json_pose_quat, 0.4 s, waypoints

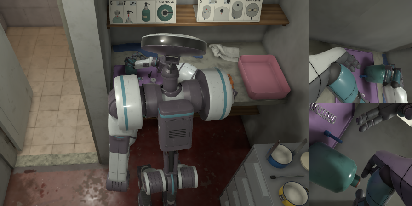R 724 118 155, 82 57 1, -57 82 6, 20, tips 24 30 133, 25 87 135, 9 54 91. L 542 126 106, 79 -59 -18, -40 -71 58, 108, tips 21 6 153, 30 -122 155, 6 -122 154. Base. Camera -676 232 1480, 59 -13 -80, -16 -99 4
{"right": {"position": [0.724, 0.118, 0.155], "rotation": [0.671, -0.191, 0.677, 0.232], "gripper": 0.020, "thumb": [0.024, 0.030, 0.133], "index": [0.025, 0.087, 0.135], "middle": [0.009, 0.054, 0.091]}, "left": {"position": [0.542, 0.126, 0.106], "rotation": [0.382, 0.768, -0.004, 0.514], "gripper": 0.108, "thumb": [0.021, 0.006, 0.153], "index": [0.030, -0.122, 0.155], "middle": [0.006, -0.122, 0.154]}, "base": [0.000, 0.000, 0.000]}

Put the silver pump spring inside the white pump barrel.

{"right": {"position": [0.724, 0.118, 0.157], "rotation": [0.668, -0.192, 0.681, 0.231], "gripper": 0.018, "thumb": [0.024, 0.032, 0.133], "index": [0.025, 0.084, 0.135], "middle": [0.009, 0.054, 0.092]}, "left": {"thumb": [0.022, 0.006, 0.153]}}
